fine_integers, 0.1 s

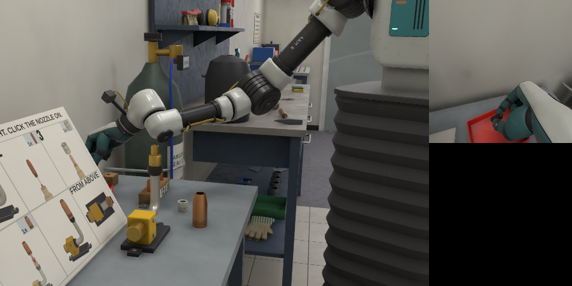R 487 -632 914, 53 -5 -84, -10 -99 -1, 0, tips 14 36 124, 16 57 126, 6 45 63, -11 43 56, -22 41 51. Base. Camera 1182 364 1256, -75 -62 -23, -64 77 2
48656,-63182,91382,29912,-1571,8693,2,1356,3588,12402,1589,5673,12554,620,4506,6266,-1055,4307,5609,-2194,4142,5123,0,0,0

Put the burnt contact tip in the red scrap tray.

48638,-63109,90350,29488,-2159,9252,12,1616,5216,11810,1884,3975,11871,613,4452,6332,-1078,4337,5592,-2151,4143,5124,1,-7,4
